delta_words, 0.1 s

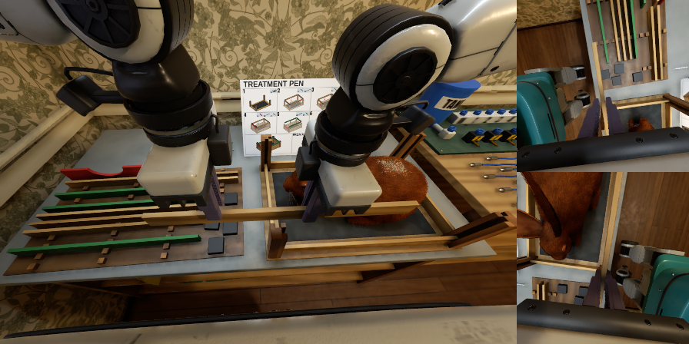R 97 306 155, 0 100 0, 5 0 -100, 9. L -77 269 146, 0 100 0, -5 0 100, 15. Base. Head -3 50. Camera 1340, 0 77 64, 100 0 0

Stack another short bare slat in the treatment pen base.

R right 59 up 1 away 2 tipnear 1 close 9 L left 47 up 17 near 2 tipaway 0 B500500500 E500499
